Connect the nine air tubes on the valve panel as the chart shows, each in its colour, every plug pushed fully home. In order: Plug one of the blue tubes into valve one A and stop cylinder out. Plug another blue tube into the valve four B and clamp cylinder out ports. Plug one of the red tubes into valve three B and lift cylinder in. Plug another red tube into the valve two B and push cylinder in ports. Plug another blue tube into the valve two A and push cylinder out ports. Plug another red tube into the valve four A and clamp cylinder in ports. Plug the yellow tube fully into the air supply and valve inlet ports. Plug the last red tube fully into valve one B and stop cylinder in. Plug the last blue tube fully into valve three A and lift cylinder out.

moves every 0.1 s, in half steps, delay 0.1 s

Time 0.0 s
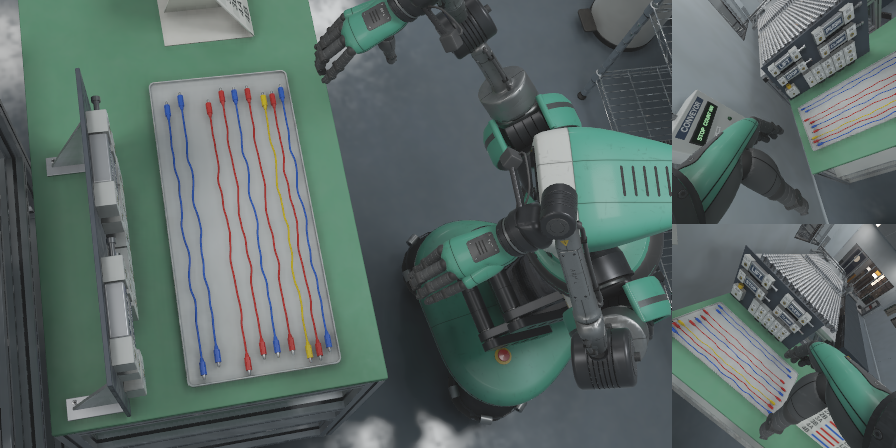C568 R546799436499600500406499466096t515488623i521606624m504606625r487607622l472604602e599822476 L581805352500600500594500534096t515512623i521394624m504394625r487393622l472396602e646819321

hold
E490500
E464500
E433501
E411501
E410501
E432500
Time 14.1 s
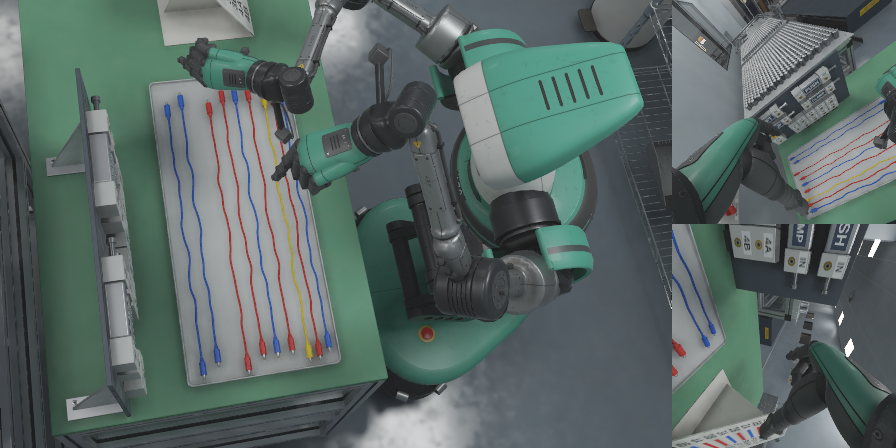C568 R486841462477553582403496475073t515488623i516605624m505547591r489543590l477549597e551833506 L527786382500600501598500519072t515512623i515394624m506456575r490461568l479462561e588801344

Rm500499494l500501484 Lr500499499
Ri500499500m500500496r500501495
R498504500t500506501i500494501l501500497 L495510495494500499500t500494501i500505501
R492512498t500511501i500489501 L487528485486502499500t500489501i500511501e505502485
R486520497t500512501i500486501 L478548475478502498500t500488501i500512501e511500474
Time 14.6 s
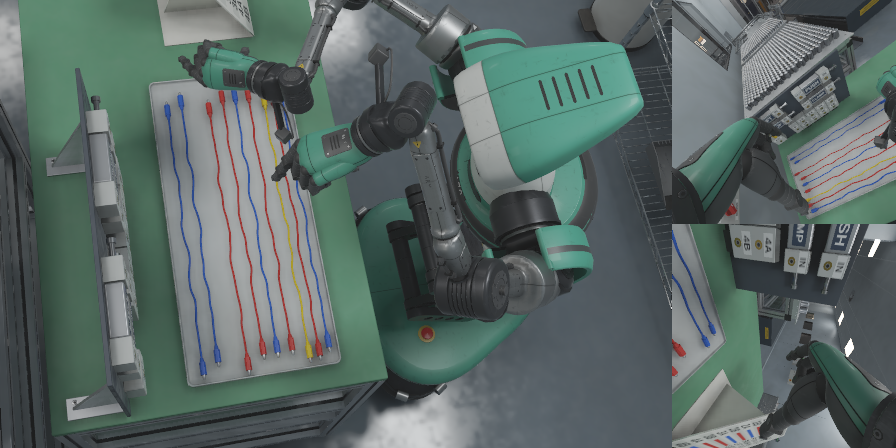C568 R486841462477553582403496475069t515489623i515603624m506544575r490540567l479539561e551833506 L526787381500600499598500519070t515511623i515396624m506456575r490460566l479461560e588801344

R484524497t500513500i500486500 L472564466470502496500t500487500i500513500e510506471
R482526497t500513500i500487500 L466574463466502495500t500487500i500513500e507508473
R480532496t500513500i500487500 L463582460466502497500t500487500i500513500e503514472
R476536495t500513500i500487500 L461584458466502497500t500487500i500513500e498520471
R476542495t500511500i500488500 L462588456466504495500t500489500i500512500e491526474
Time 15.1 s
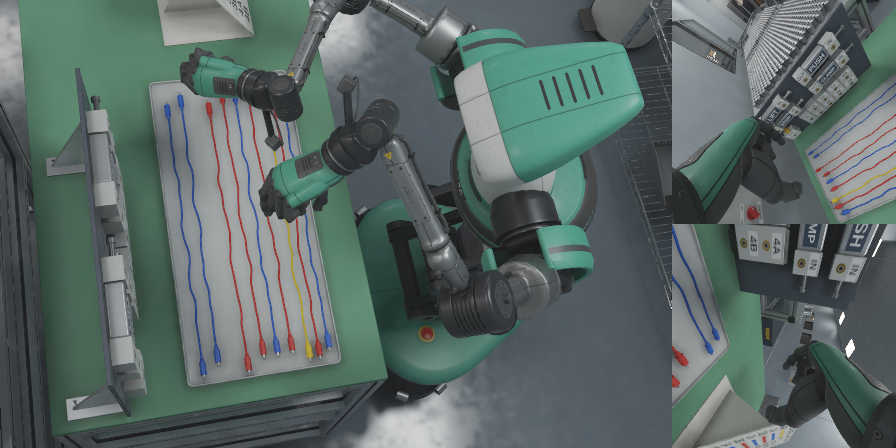C568 R481848461477553582403496475037t515510624i515581625m506544575r490540566l479539560e550835504 L518804372503596473598502517038t515490624i516418625m506456575r490460566l479461560e590803336

R474542495t500509500i500488500 L461588458468504496500t500491500i500512500
R476544495t500509500i500490500 L463590458470502496500t500492500i500511500
R474546497t500509500i500495500 L463590458470502498500t500491500i500504500
R476546495t500501500 L464590456472502499500t500492500i500504500
R476546495t500505499i500493499m500500498r500500498l500500498 L464590456474502497500t500498499i500505499m500500499r500500499l500500499e489528486
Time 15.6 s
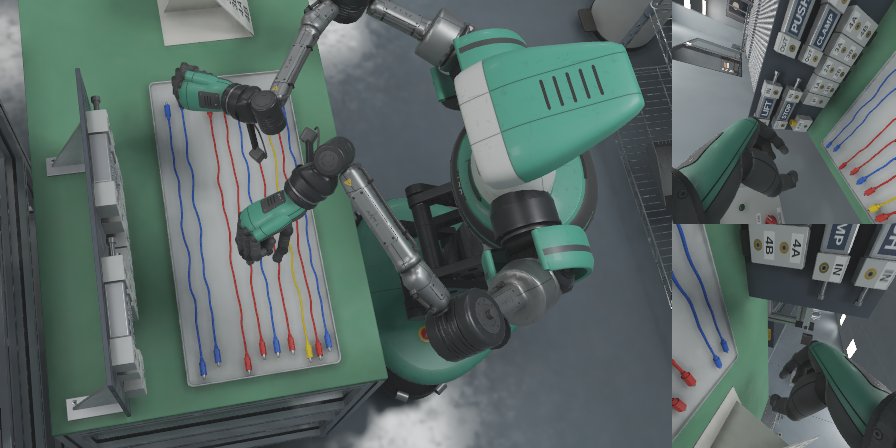C568 R474860460477553582403496475014t515525624i516564625m506544574r490540566l479539560e548840502 L508828359505584446599503514015t515475624i516434625m506456574r490460566l479461560e587811330

R476544495t500504500i500499500m500500499r500500499l500500499 L463590458476502497500t500499500i500502500m500500499e487526491
R478544496t500504499i500498499 L465590459476502497500t500499500i500501500e487528491
R478546496t501508498i501494498m500500499r500500499l500500499 L465592459478502498500t500493499i500504499m500500499r500500499l500500499e485532493
R478542496t499500500i499500500m500500501r500500501l500500501 L464590456480502500500t500499500i499500500m500500501r500500501l500500501
R482540497t500503500i500498500m500499500r500501500l501500500 L464592456480502498500t500496499i500504499m501500500r500500499l501500500
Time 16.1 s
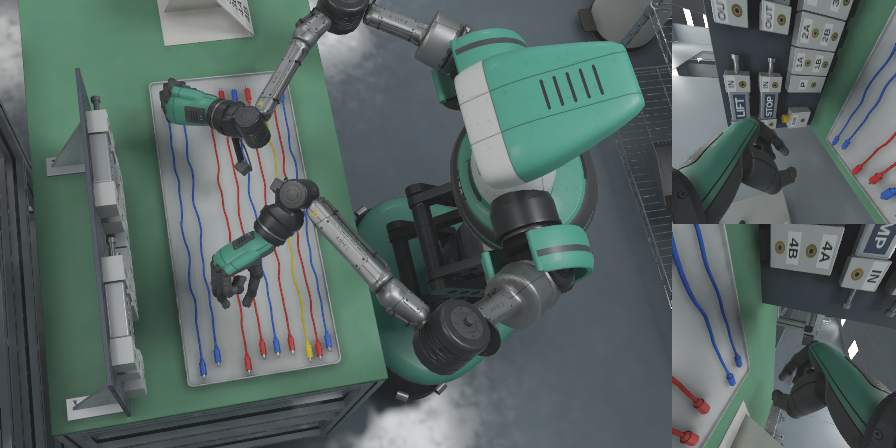C568 R468872459477553582403496475005t516531623i516560624m506544573r490540565l479539559e546845499 L499851347507570429599503512008t515470624i516438625m506456573r490460565l478461559e583819328

R484534497t500506499i500495499m500500497r500501498l500501498 L465590459482502499500t500502501i500498501m500500501r500500501l501500501
R486530497t500498501i500504501m500500501r500500501l500500501 L467590459484502499500
R490526498i499506501l500500501 L470584464486502499500
R492520498m500500502r500500502e497502493 L474572468488502500500
R494516499 L478556475492502500500
